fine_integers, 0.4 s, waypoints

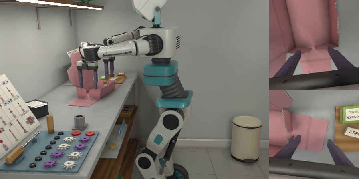R 491 -224 81, 1 3 -100, 0 -100 -3, 91. L 489 134 86, 1 0 -100, -100 0 -1, 91. Base. Camera -322 1683 512, 30 -92 -25, -95 -30 -3
49132,-22357,8100,-31075,38,-117,9056,48885,13400,8597,-22111,22193,-179,9125,0,0,0

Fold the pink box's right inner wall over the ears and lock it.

49036,-23139,2370,-31079,43,-89,9056,48658,13485,7089,-22171,22273,2,9246,-10,0,0
